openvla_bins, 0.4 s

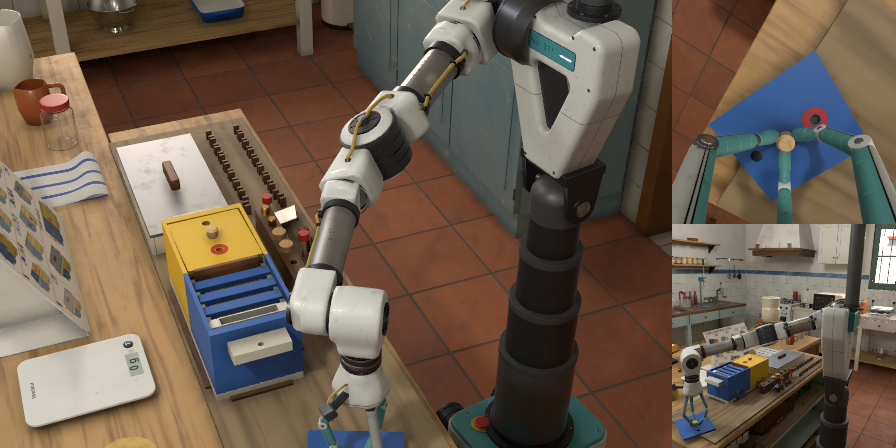R 40 366 1530, 2 82 57, -40 -52 76, 16, tips 0 -13 199, 14 9 199, -12 8 199. Base. Camera 1212, -2 -82 -57

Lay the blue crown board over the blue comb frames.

125 93 107 128 130 129 3 128 128 128 128 128 128 128 128 128 128 128 128
